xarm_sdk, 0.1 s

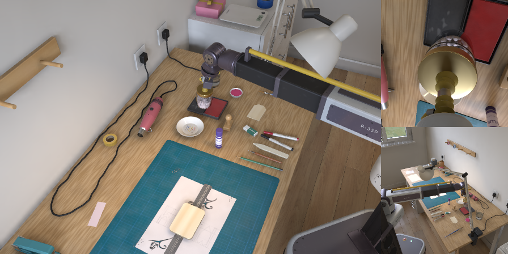R 478 -660 126, 13 -20 -97, -93 33 -19, 0. Camera 854 337 1061, -20 -65 -73, -94 33 -3
arm.set_servo_cartesian([478.3, -660.1, 125.6, -168.8, -8.1, -111.1])
arm.set_gripper_position(0)

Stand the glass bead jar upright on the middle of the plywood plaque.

arm.set_servo_cartesian([496.0, -603.6, 125.6, -168.8, -8.1, -107.6])
